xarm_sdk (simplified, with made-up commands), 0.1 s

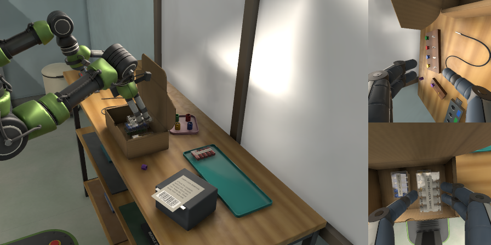R 470 -55 113, 33 -4 -94, 0 -100 4, 38, tips 0 -28 145, 12 27 146, -12 27 147. L 454 221 161, 81 0 -59, -59 0 -81, 44, tips 0 32 145, 12 -30 146, -12 -30 146. Base. Camera 117 -989 682, 42 75 -51, 88 -47 3
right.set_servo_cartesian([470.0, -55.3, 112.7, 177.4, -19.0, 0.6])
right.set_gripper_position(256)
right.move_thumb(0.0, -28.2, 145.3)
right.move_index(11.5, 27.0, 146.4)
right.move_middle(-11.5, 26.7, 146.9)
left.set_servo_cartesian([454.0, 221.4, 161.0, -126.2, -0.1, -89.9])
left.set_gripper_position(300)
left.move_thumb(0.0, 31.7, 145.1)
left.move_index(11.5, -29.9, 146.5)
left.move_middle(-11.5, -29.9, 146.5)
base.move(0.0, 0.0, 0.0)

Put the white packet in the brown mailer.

right.set_servo_cartesian([470.7, -42.3, 104.4, 177.8, -19.1, 0.6])
right.set_gripper_position(157)
right.move_thumb(0.0, -22.9, 144.2)
right.move_index(11.5, 22.1, 145.4)
right.move_middle(-11.5, 21.8, 145.9)
left.set_servo_cartesian([453.6, 221.1, 161.2, -126.2, -0.1, -89.9])
left.set_gripper_position(304)
left.move_thumb(0.0, 31.9, 145.2)
left.move_index(11.5, -30.2, 146.5)
left.move_middle(-11.5, -30.2, 146.5)
base.move(-0.1, 0.0, 0.0)
